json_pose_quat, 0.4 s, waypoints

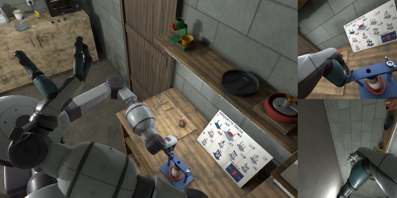R 231 -14 1047, 1 80 60, 100 2 -5, 119, tips 21 -14 152, 30 130 154, 6 130 155. L 636 -39 208, 3 -3 -100, -90 -44 -2, 3, tips 22 -42 153, 24 -76 155, 9 -55 82. Base. Camera 249 -516 1331, 31 61 -73, 89 -46 -1
{"right": {"position": [0.231, -0.014, 1.047], "rotation": [0.647, -0.329, -0.303, -0.618], "gripper": 0.119, "thumb": [0.021, -0.014, 0.152], "index": [0.030, 0.130, 0.154], "middle": [0.006, 0.130, 0.155]}, "left": {"position": [0.636, -0.039, 0.208], "rotation": [0.004, 0.847, -0.531, 0.021], "gripper": 0.003, "thumb": [0.022, -0.042, 0.153], "index": [0.024, -0.076, 0.155], "middle": [0.009, -0.055, 0.082]}, "base": [0.000, 0.000, 0.000]}

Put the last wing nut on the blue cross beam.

{"right": {"position": [0.230, -0.013, 1.047], "rotation": [0.647, -0.329, -0.299, -0.620]}, "left": {"position": [0.635, -0.038, 0.204], "rotation": [0.006, 0.784, -0.621, 0.020], "gripper": 0.000, "thumb": [0.023, -0.047, 0.152], "index": [0.024, -0.070, 0.154]}, "base": [0.000, 0.001, 0.001]}
